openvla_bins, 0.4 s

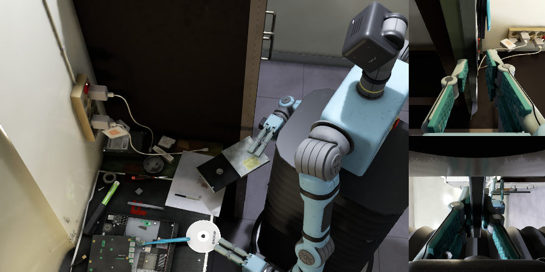R 173 56 1736, -56 70 -45, 2 55 83, 11. L 56 360 1644, -83 -46 32, -2 -55 -84, 25. Camera 2258, -2 -55 -83

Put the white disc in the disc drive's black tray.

128 128 128 128 128 128 0 122 125 130 128 128 128 53
